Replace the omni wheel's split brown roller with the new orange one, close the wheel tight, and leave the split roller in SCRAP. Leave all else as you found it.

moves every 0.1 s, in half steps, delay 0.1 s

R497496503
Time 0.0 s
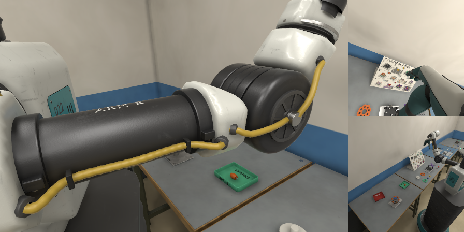C519 R593506318500600500599500514096t515488623i521606624m504606625r487607622l472604602e524521311

Rm500498500
Ri498500500m500481499r500489501l500498501
Ri496500500m500456485r500458494l502476507
Ri495500500m502445462r502437467l506446496
Rm502458456r503449447l507439468
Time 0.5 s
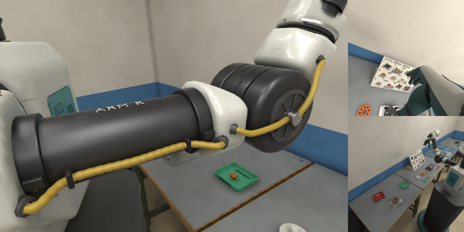C519 R593506318500600500599500514086t515488623i518605624m504573618r487578620l473590608e524521311

Ri498500500m502482468r502476456l504462454
Rr501496479l502488463
Rm500499494l500500483
Rm500500496r500501495l501500494
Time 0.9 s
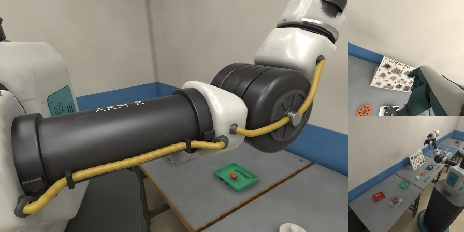C519 R593506318500600500599500514072t515488623i516605624m506544578r490539571l478539563e524521311

B499502504
Rr500500498 B497507513
Rr500500499 B494513527
B491519541
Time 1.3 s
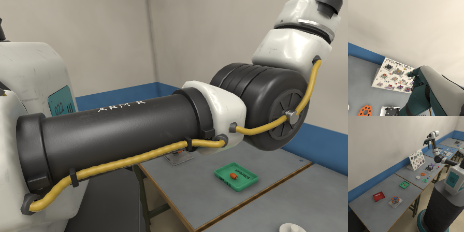C519 R592506322500600500599500516072t515488623i516605624m506544575r490540567l479539559e523521313

B488526553
B486531562
B484534570
B482535576
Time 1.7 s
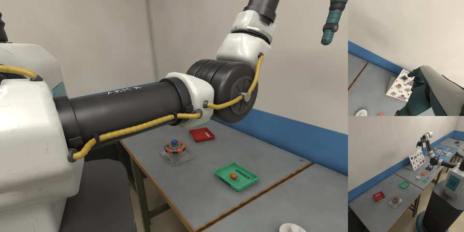C519 R582506358500600500595500532072t515488623i516605624m506544575r490540566l479539559e517521334

B482537578
B482537579
B482535575
R497498500 B483533571
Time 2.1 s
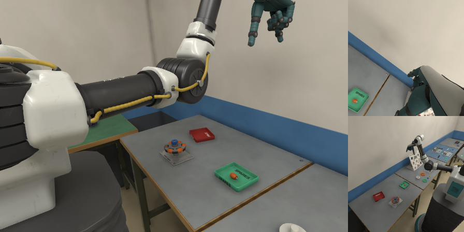C519 R560506402500600500585500552072t515488623i516605624m506544575r490540566l479539559e502521364

B486530562
B488525552
B491519540
B494513527
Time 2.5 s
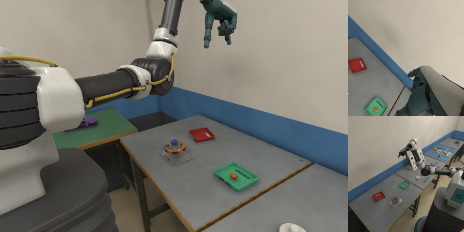C519 R535506432500600500575500566072t515488623i516605624m506544575r490540566l479539559e484521386

B498506513
B500504508
B502508515
B504517530
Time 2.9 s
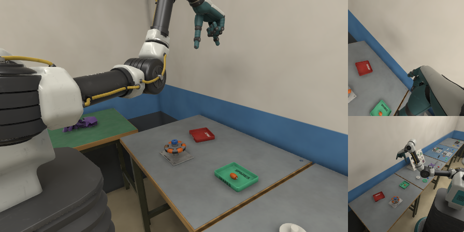C519 R530506438500600500572500569072t515488623i516605624m506544575r490540566l479539559e479521391

B505525545
B505532557
B506538567
B506541572
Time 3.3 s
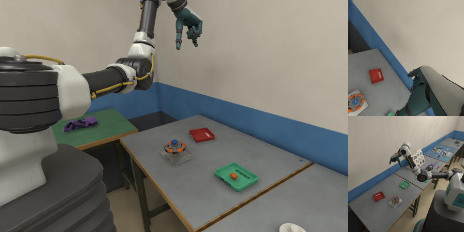C519 R510506464500600500562500579072t515488623i516605624m506544575r490540566l479539559e467521408

B506542576
B506543579
B506542577
B506540572
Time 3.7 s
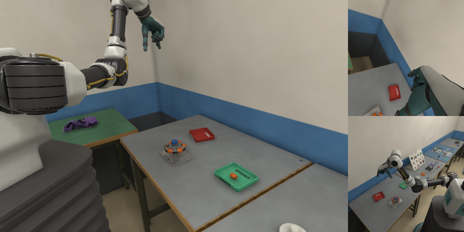C519 R467506501500600500541500591072t515488623i516605624m506544575r490540566l479539559e436521439

B505535563
B505530554
B504522541
B503515528
